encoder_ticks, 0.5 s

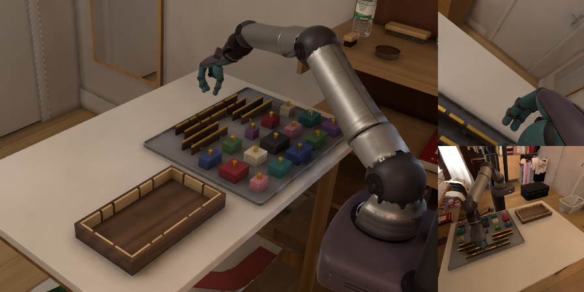R joints 34 63 -5 42 29 44 -42, 705 -380 106, 0 0 -100, 99 -15 0, 21, tips 15 29 125, 24 64 126, 6 65 125, -10 40 66, -21 39 60. Torso joints 635. Base. Camera -55 990 880, 39 -75 -53, -87 -50 6
2432,2767,1994,2530,2379,2546,1573,21,15,29,125,24,64,126,6,65,125,-10,40,66,-21,39,60,635,0,0,2048

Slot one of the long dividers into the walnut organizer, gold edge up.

2432,2761,1991,2528,2378,2553,1576,20,15,29,125,23,65,126,6,65,126,-10,40,66,-21,39,60,586,0,0,2048
